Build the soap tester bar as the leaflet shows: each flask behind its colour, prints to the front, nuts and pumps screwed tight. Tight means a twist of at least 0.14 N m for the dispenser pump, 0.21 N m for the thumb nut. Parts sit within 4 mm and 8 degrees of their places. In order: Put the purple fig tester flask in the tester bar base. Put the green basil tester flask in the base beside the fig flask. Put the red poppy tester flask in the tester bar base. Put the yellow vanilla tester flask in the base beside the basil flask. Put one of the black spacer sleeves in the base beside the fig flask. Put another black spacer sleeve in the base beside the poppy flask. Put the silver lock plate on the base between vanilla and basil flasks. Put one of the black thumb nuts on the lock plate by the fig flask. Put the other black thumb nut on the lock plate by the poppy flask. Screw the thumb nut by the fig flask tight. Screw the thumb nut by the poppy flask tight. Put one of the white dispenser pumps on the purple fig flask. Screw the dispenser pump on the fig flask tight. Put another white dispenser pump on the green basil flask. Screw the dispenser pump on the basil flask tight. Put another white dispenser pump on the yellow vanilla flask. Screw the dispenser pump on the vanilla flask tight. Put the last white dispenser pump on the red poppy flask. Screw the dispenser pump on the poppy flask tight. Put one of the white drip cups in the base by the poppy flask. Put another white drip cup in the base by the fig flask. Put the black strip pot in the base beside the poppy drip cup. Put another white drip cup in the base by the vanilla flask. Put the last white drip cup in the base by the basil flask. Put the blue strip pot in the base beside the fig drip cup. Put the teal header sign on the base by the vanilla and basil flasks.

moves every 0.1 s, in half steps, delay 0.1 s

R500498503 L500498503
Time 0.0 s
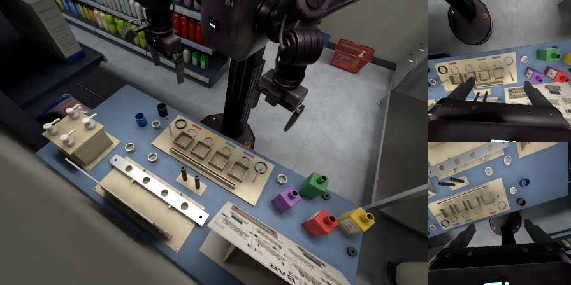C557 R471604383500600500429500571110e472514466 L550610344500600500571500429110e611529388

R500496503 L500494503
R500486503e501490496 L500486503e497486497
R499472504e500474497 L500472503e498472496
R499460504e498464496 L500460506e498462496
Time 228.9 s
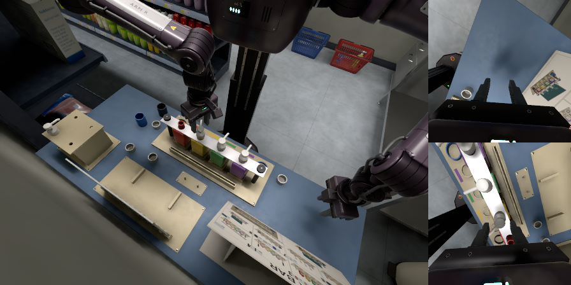C557 R497638354500600500430500429046e432544378 L599659291500600500486500401041e642548335

R499500502500406500500e505480494
R499500502500404500500
R500498503500404500500
R500498503500406500500e509478492
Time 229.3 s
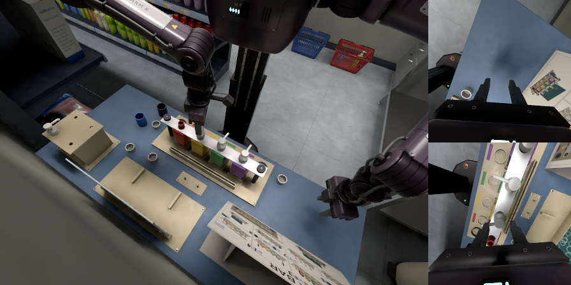C557 R497638354500600500495500400046e433540377 L599660291500600500486500401041e642548335

R497500503500406500500
R497498503498404499500
R500502503498404499500
R499524502500406500500e517490486
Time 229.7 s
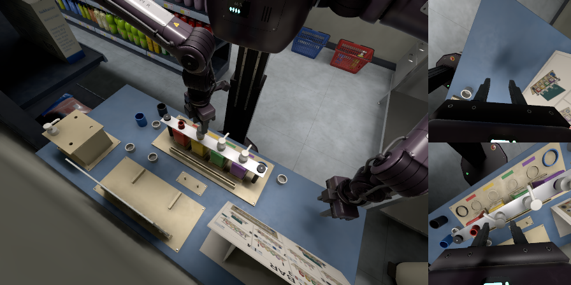C557 R497638354500600500562500422046e435536376 L599659291500600500486500401041e642548335

R499548502500408500500
R500552503500410500500
R500542503498416499460
R499522502498446499460
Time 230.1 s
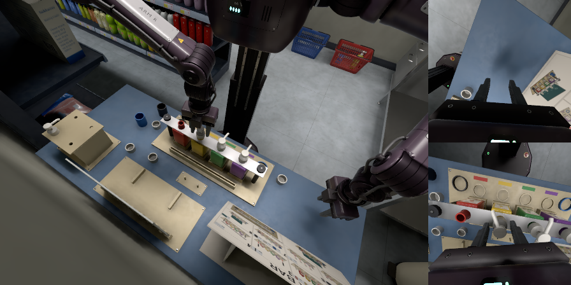C557 R497647354500600501598501480046e439536373 L599660291500600500486500401041e642548335

R497506503500482500460
hold
R500500503500500500467
hold
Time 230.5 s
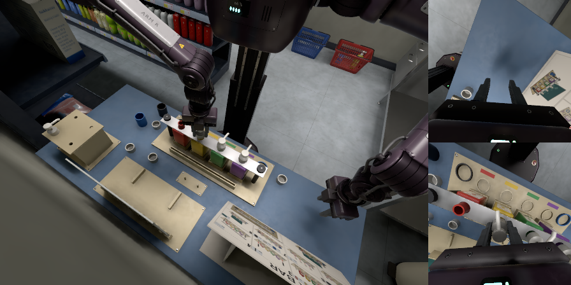C557 R497649354500600500600500496032e440536372 L599659291500600500486500401041e642548335

hold
hold
R499500504498542499500e499508502
R497500503498584499500
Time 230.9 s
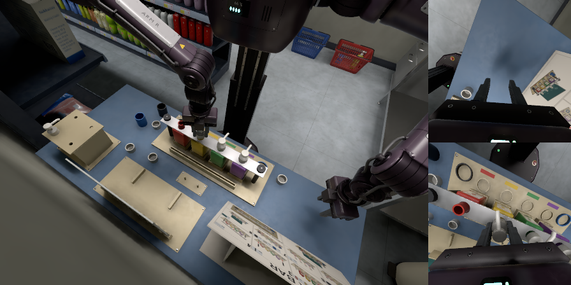C557 R497649354500600501600500492032e440536372 L599660291500600500486500401041e642548335

R497500503500596500500
R497500503500596500500
R499500504500598500500
R499500504500598500500e493524508
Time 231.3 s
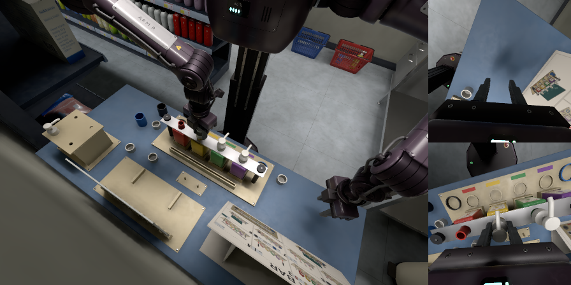C557 R497649354501600500569500427032e437541374 L599659291500600500486500401041e642548335

R499500504502598501500
R497500503502598501500
R498500506500596500500
R498500506500596500500e498520506
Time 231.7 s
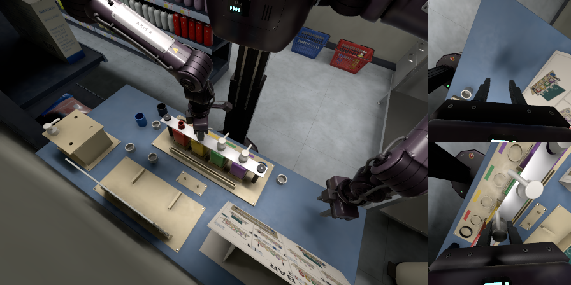C557 R497649354501600500501500400032e435547376 L599660291500600500486500401041e642547335

R499500504502598501500
R499500504502598501500
R499500504500596500500
R500500503500596500500e501502498
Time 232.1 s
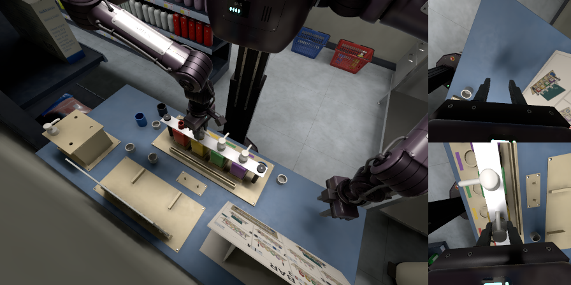C557 R497649354500600500433500426032e433552378 L599659291500600500486500401041e642548335

R500500503500598500500e507492492
R500500503500598500500
R499500504500598500500
R499500504500592500514e498518506
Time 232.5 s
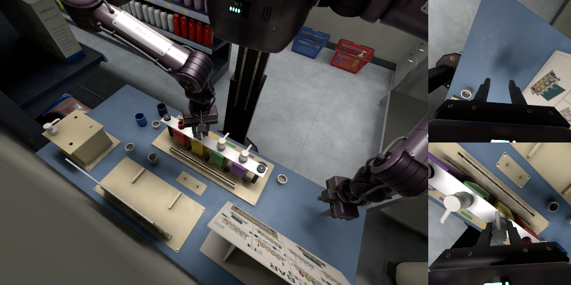C557 R497650354500600500401500490032e433554379 L599660291500600500486500401041e642548335

R497500503500556500500
hold
hold
R499500504500500500500
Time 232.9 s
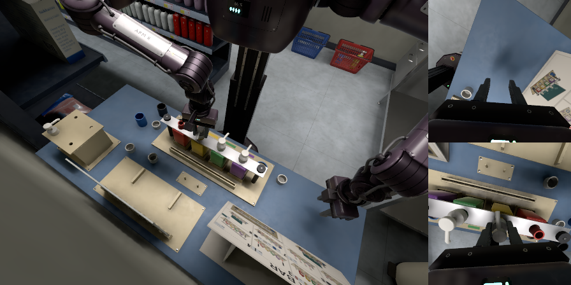C557 R497650354500600500403500524039e433556380 L599659291500600500486500401041e642548335

hold
hold
hold
R499474502500462500500e503468490
R499450502500422500500e503434484
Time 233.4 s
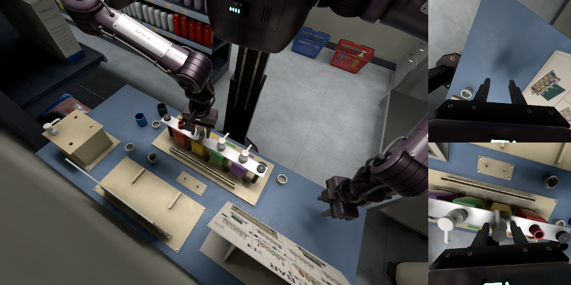C557 R497649354500600500402500521046e433556380 L599659291500600500486500401041e642548335

R499444502500408500500e503430487
R499454504500408500500
R499474504500408500500
R497490503500408500500
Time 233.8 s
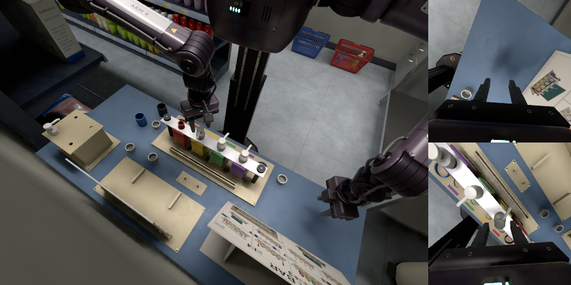C557 R497639354500600500412500453046e433543378 L599660291500600500486500401041e642548335

R497498503500408500500e509478492
R499500502500408500500
R499500502500406500500
R499498502500406500500
